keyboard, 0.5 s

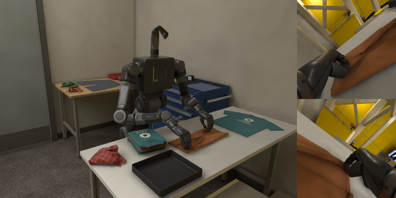R 244 655 1197, 26 90 -34, 54 -43 -73, 0, tips 14 48 120, 16 61 126, 3 58 125, -12 52 122, -28 54 110. L 425 649 1440, 20 94 -27, -56 34 76, 0, tips 16 -43 122, 21 -56 125, 4 -55 124, -12 -51 122, -28 -54 109. Base. Camera 1482, 0 29 96, 100 -2 0

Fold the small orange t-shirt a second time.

R> d2 s4 k2 l1 L> d9 s11
